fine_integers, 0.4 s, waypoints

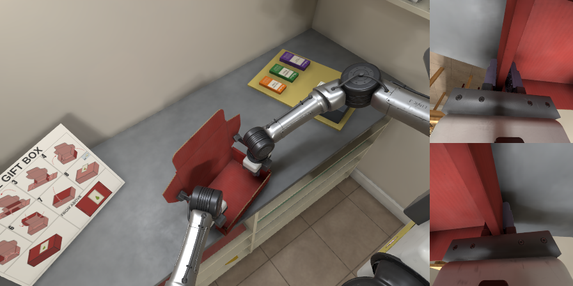R 486 94 28, 0 0 -100, 26 -96 0, 9. L 424 321 42, 1 -2 -100, 27 -96 2, 19. Base. Camera 170 409 880, 49 -26 -83, -57 -82 -8
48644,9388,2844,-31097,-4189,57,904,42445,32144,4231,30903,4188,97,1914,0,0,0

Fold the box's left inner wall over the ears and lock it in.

48684,9345,2931,-31126,-4158,23,103,42341,32486,4256,31119,4232,-48,0,-6,0,0
